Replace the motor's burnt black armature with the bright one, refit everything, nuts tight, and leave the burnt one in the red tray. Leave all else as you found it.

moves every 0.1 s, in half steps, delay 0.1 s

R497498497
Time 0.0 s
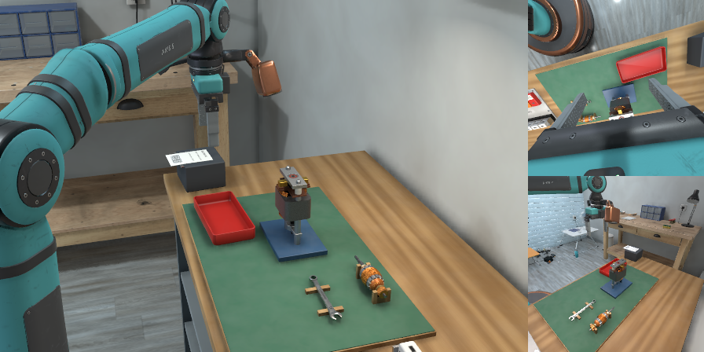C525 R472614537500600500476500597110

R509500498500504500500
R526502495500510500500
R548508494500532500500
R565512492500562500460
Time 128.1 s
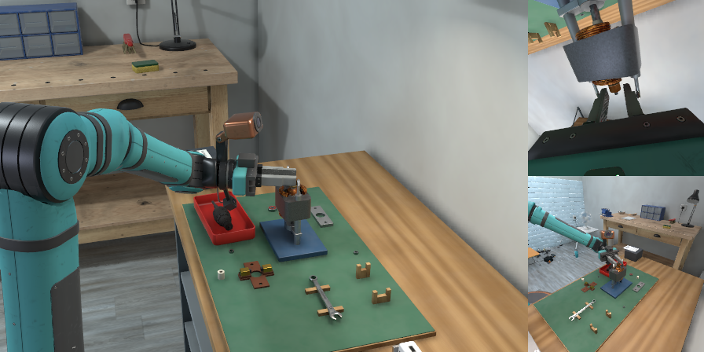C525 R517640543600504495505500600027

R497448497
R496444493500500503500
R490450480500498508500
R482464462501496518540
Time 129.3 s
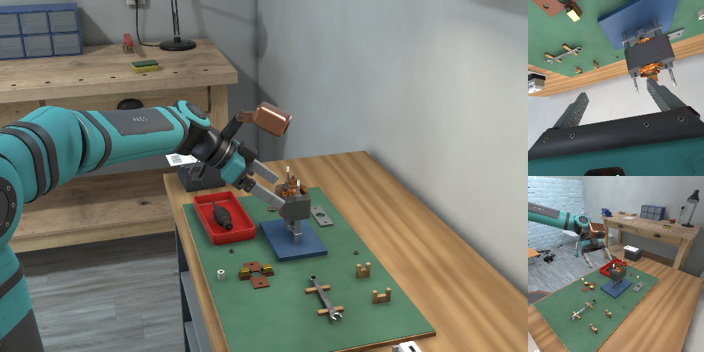C525 R506641522574567507491500600104

R461568452491486573500
R462570456490484575500
R463574463488484573500
R466576469487486572500
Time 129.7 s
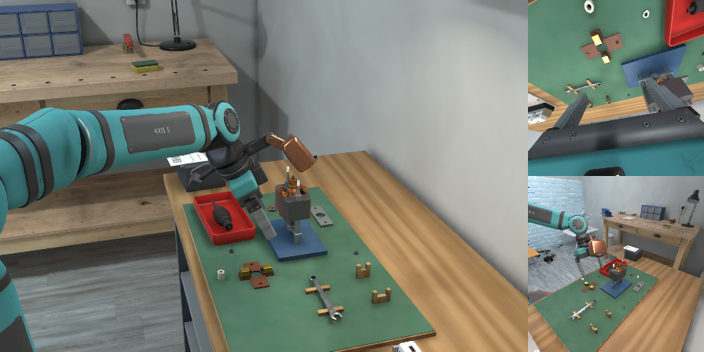C525 R500654513537593506481501598104

R473580476487488560500
R480578481491490546500
R486564488495494527500
R493544493
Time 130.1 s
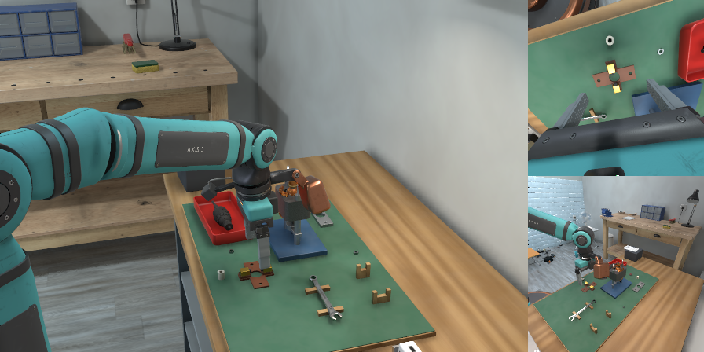C525 R496668509503600501474500597104

R496524496
R497510497
R499502499
hold
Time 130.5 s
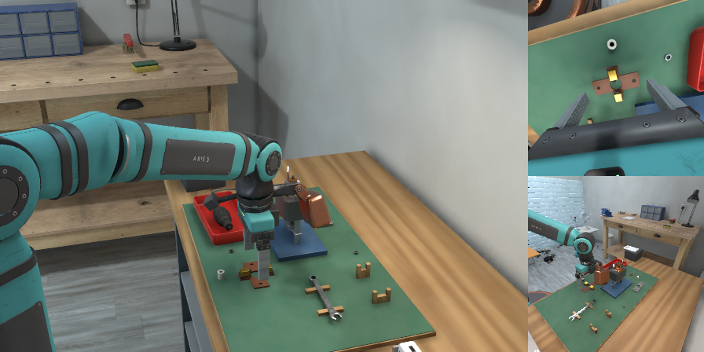C525 R495673509500600500474500596104

hold
hold
R499506499
R499516499
R499526499499500501500
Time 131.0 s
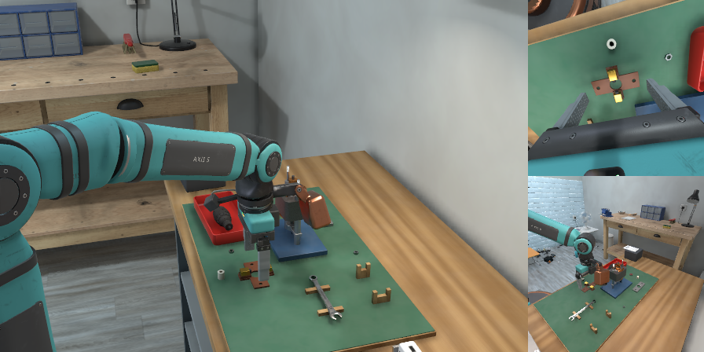C525 R495674509500600500474500596104

R499530499
R499526499
R497520497
R497510497
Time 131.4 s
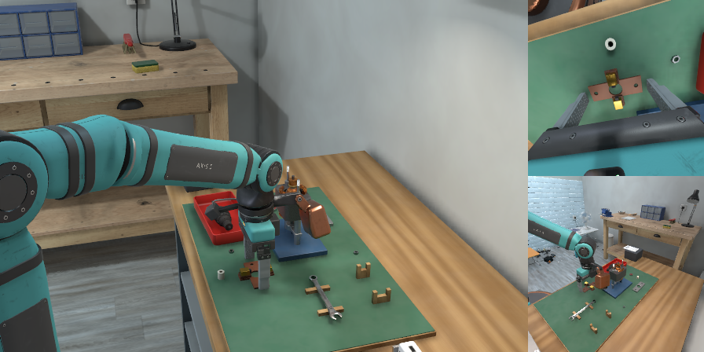C525 R495679509500600500474500596104

hold
hold
R500498497501500499460
R500498497501500499460
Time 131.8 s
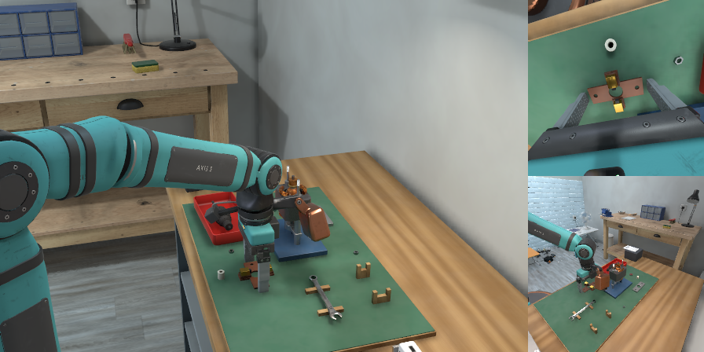C525 R495680509500600500474500596104

R499496499500500500460
R499496499500500500490
R499498499500500500490
R499498499500500500490
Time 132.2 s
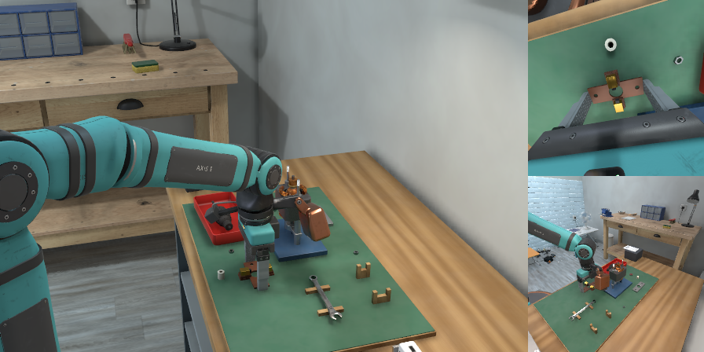C525 R495680509500600500474500596091

hold
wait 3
R499484499
R499468499
R500442500
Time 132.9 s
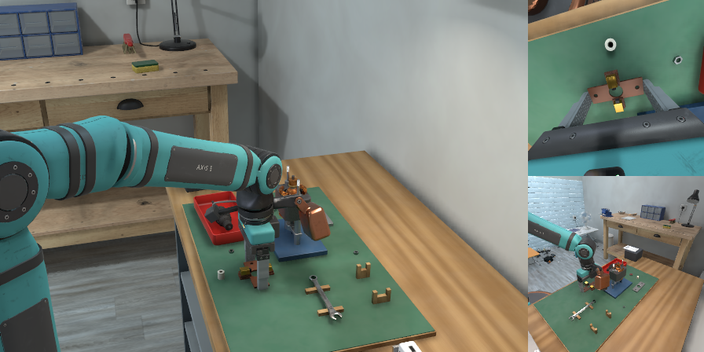C525 R495679509500600500474500596091

R501420501
R505398509
R511382517
R517376528
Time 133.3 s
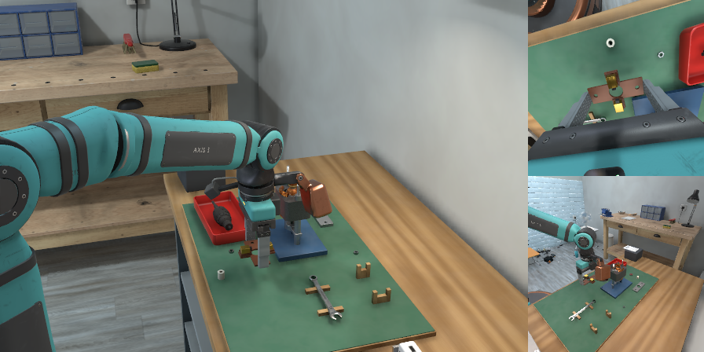C525 R496665510500600500474500596091

R524378538
R532386552
R539396567
R549412580
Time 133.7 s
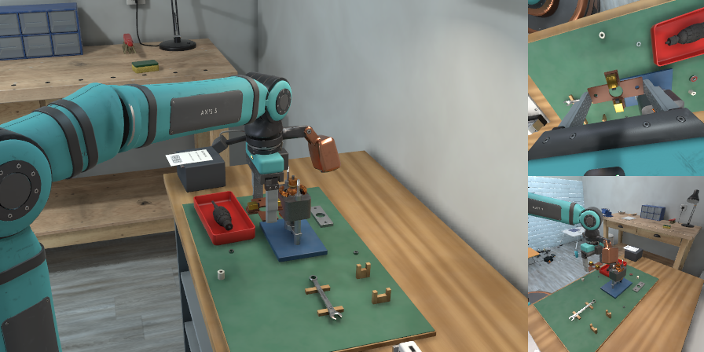C525 R501644518500600500474500596091

R554430589
R555452593
R551474589
R541494571
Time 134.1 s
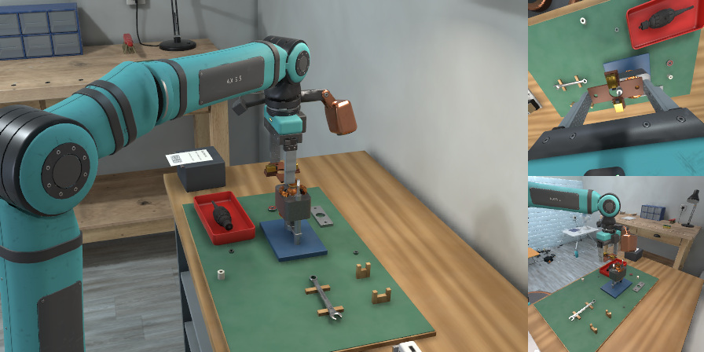C525 R510632534500600499474500596091

R530510551
R517516528
R507516510
R500512500
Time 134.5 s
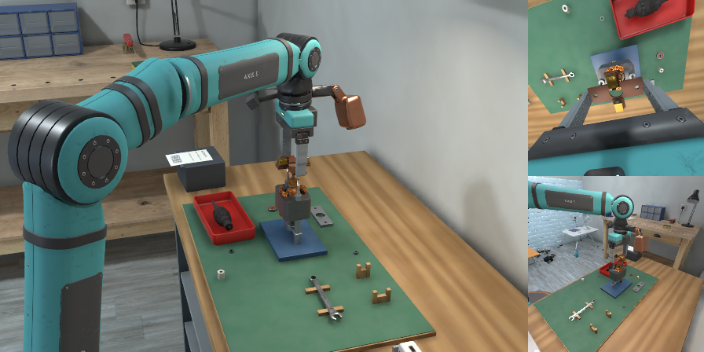C525 R515634542500600500474500596091

hold
R499502499
R499500499
hold
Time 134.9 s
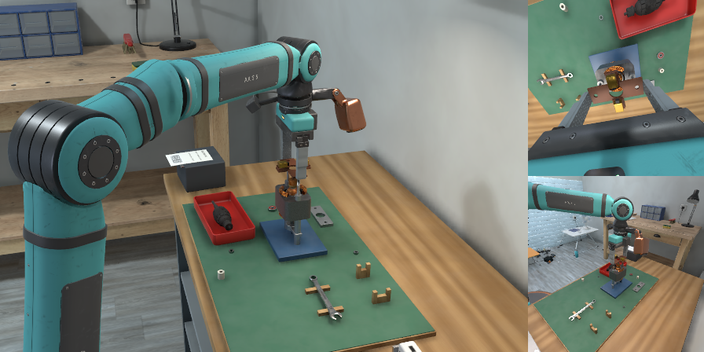C525 R515635543500600500474500596091

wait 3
R499500499
R499504499
R497508497
R497510497
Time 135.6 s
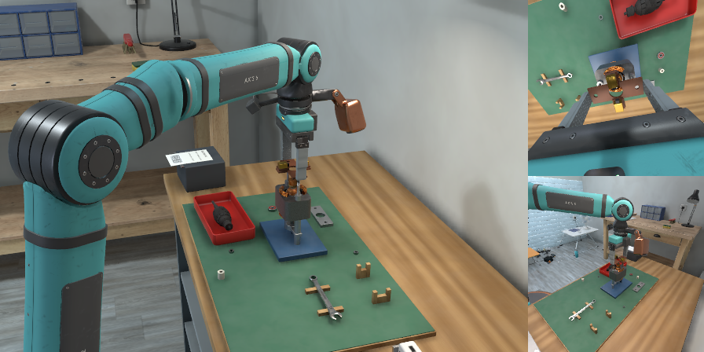C525 R515636543500600500474500596091

R499510496
R500510497
R499508499
R499508499
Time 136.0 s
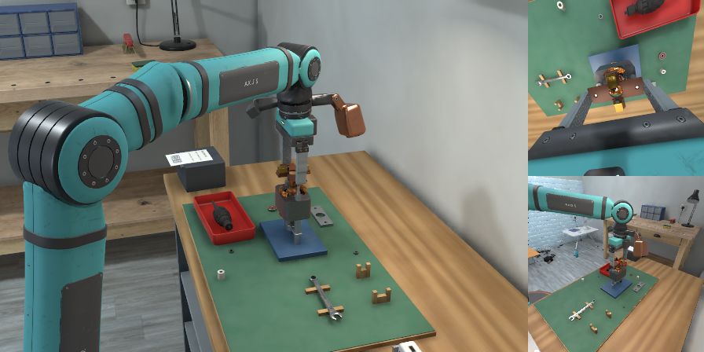C525 R515638543500600500474500596091

R499510499
R497510497
R497510497
R497508497
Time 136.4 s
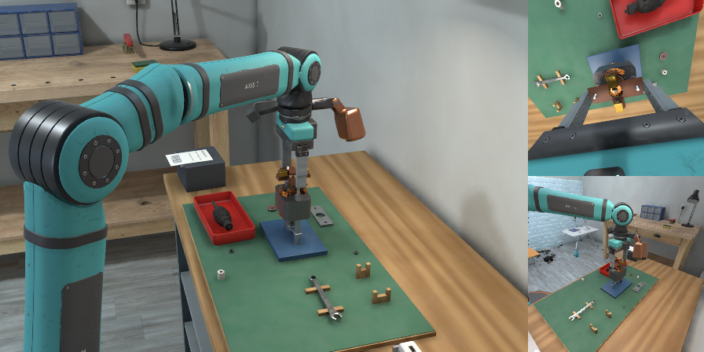C525 R515641543500600500474500596091

R500510497
R500510497
R499510499
R499508499
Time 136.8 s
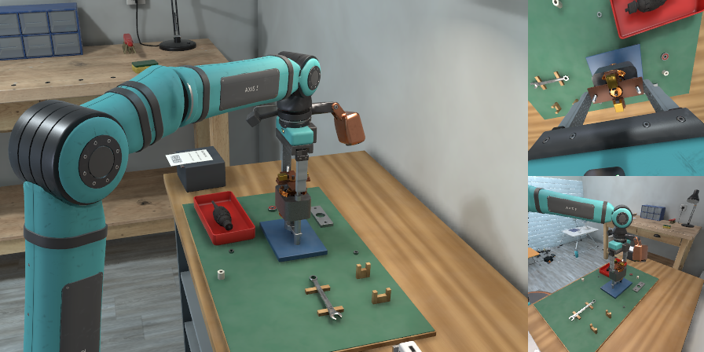C525 R515643543500600500474500596091

R499508499
R499510499
R497510497
R497510497
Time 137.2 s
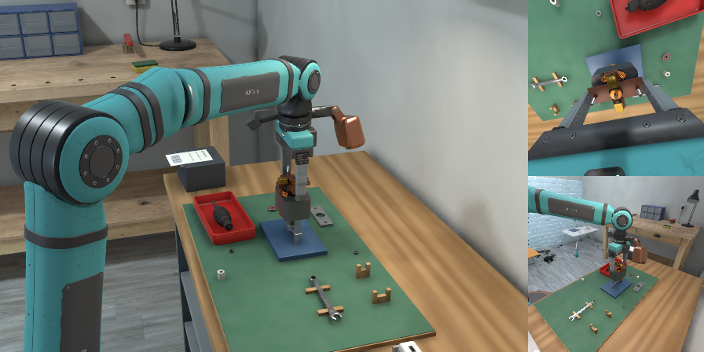C525 R515645543500600500474500596091

hold
hold
hold
R499500499500500500513
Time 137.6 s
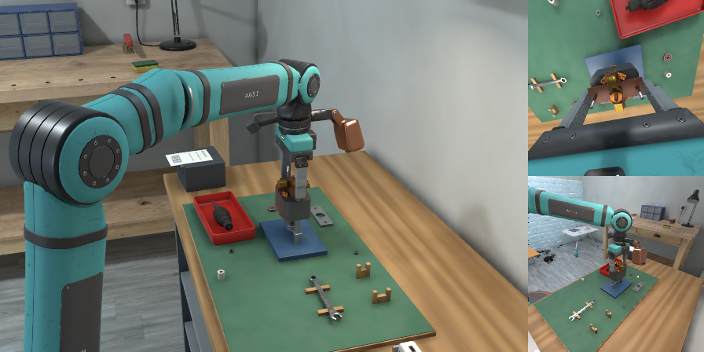C525 R515646543500600500474500596091

R499498499
hold
hold
hold
hold
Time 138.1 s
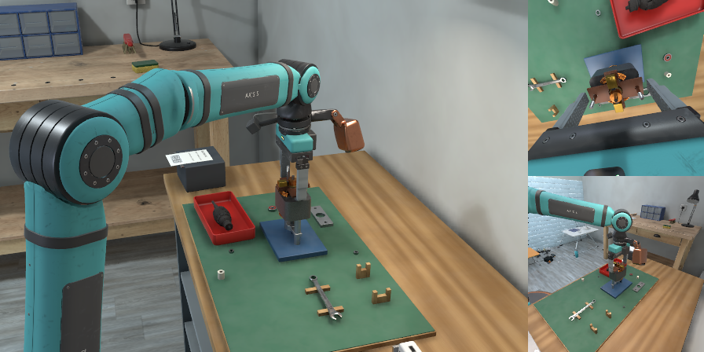C525 R515647543500600500474500596104

R500480497
R500460497
R499442499
R497436500
R499432514
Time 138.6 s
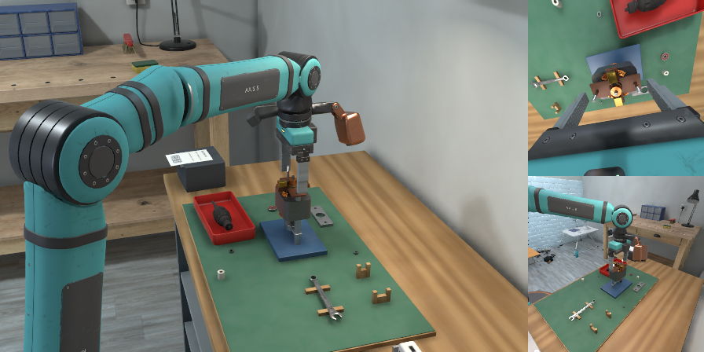C525 R515641543500600500474500596104

R500434535500500500460
R502454571500500500460
R504478605500500500460
R504512626
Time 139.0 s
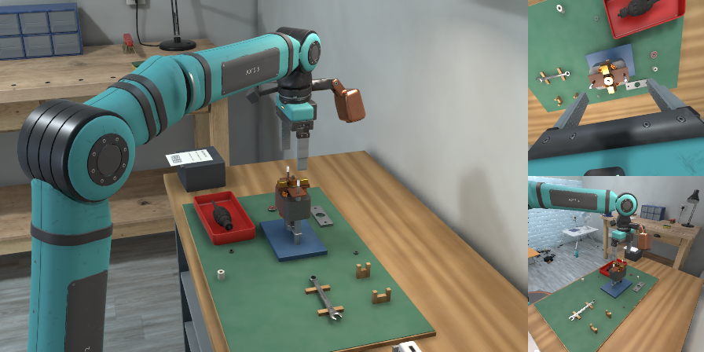C525 R516631549500600500474500596104

R504540632
R505574618
R503600598503500500460
R501622569503500500460
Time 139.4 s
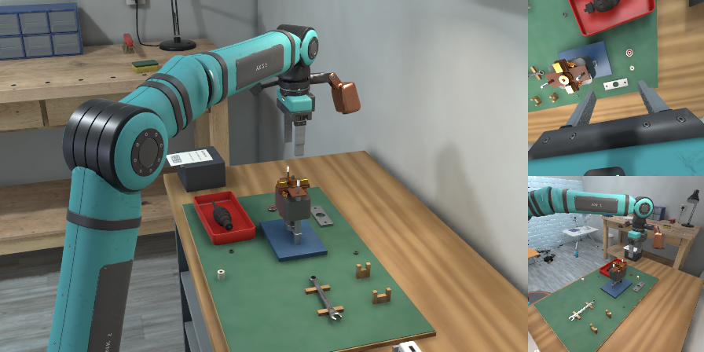C525 R517636571500600499474501596064

R501634545501500499464
R500630524
R499616511
R499584501
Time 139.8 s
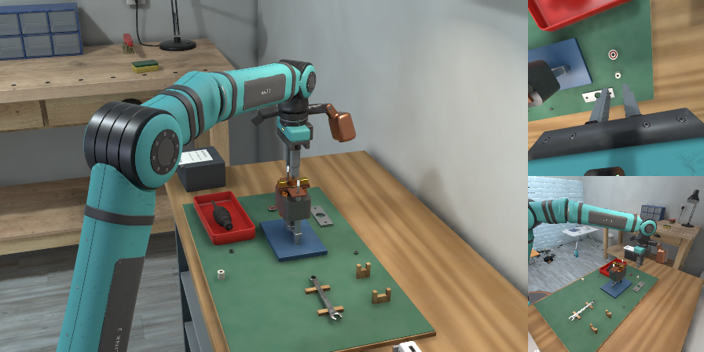C525 R517660582500600499474501596022

R499554499
R499528499
R499512499
hold
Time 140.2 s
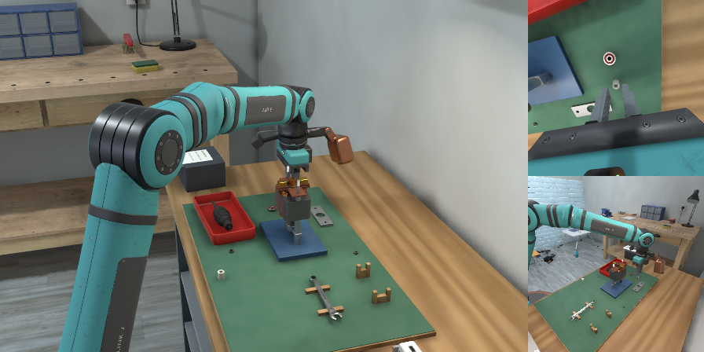C525 R517672582500600500474500596022

hold
hold
R500510497
R500524497
R499532499
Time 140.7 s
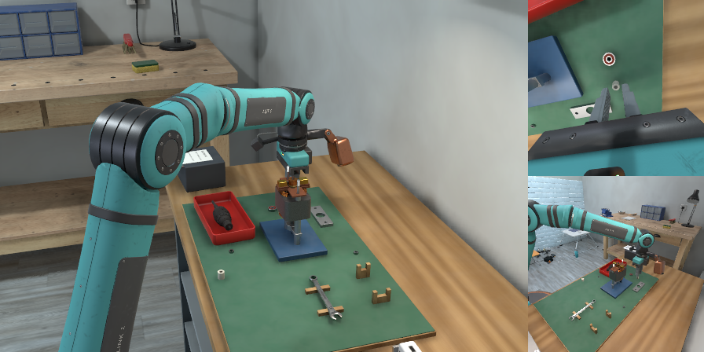C525 R517673582500600500474500596022

R499530499
R497518497
hold
hold
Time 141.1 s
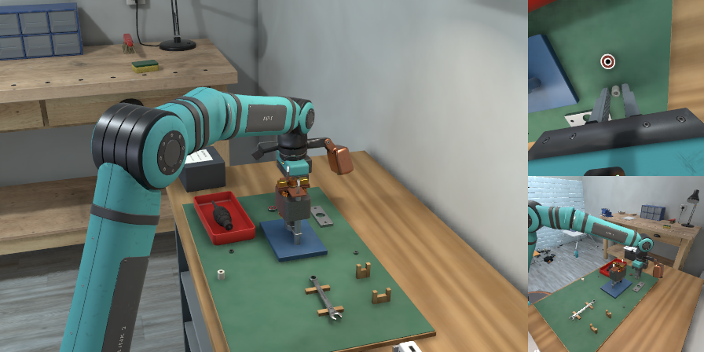C525 R517679582500600500474500596022

hold
R499496499501500501477
hold
hold
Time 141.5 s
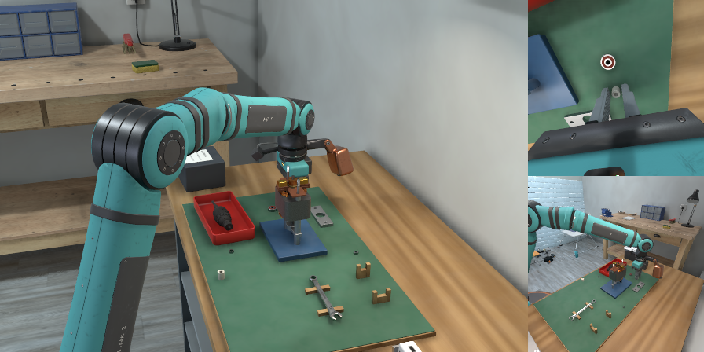C525 R517679582500600500474500596013

hold
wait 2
R500478497
R499456496
R498420489
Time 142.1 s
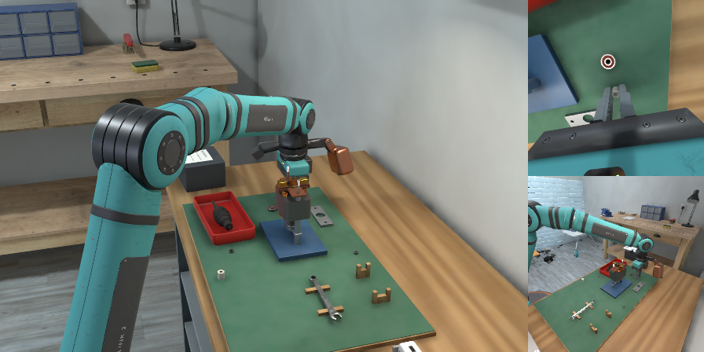C525 R517677582500600500474500596013

R495394477
R493374460
R491366446
R488370427
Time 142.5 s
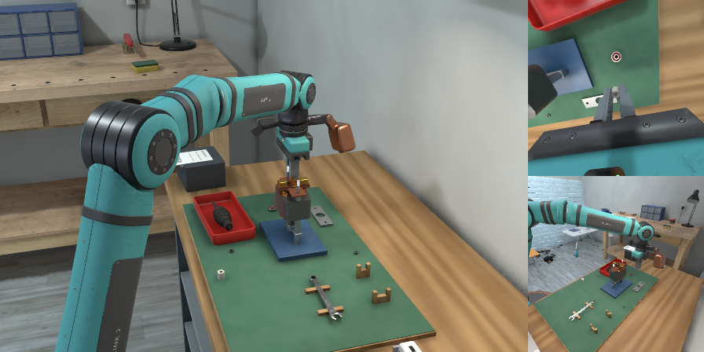C525 R516659578500600501474499596013

R487378414
R486392405
R486408402
R487436412
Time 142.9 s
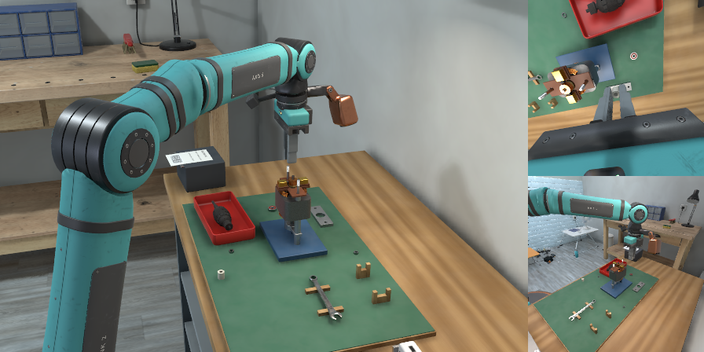C525 R514639563500600501474499596013

R489462429
R492490456
R497508479
R498512491
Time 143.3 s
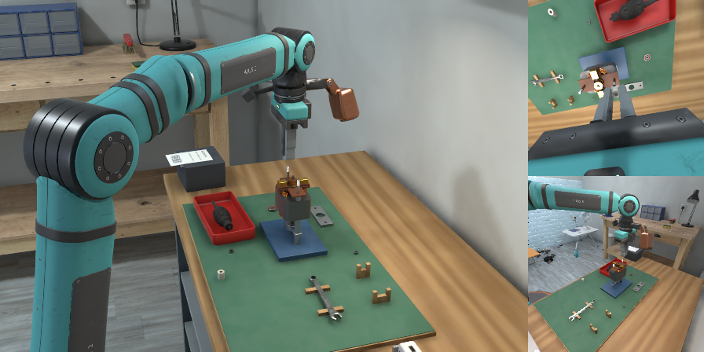C525 R513633552500600500474499596013

R499510496
hold
hold
hold
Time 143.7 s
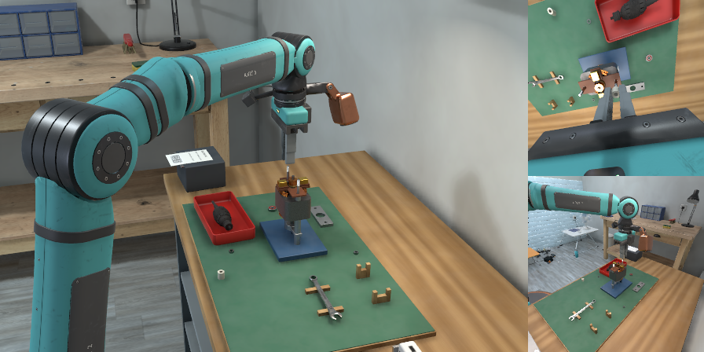C525 R513635551500600500474500596013

hold
R499500499
R499506499
R499510499
R499510499
R499508499
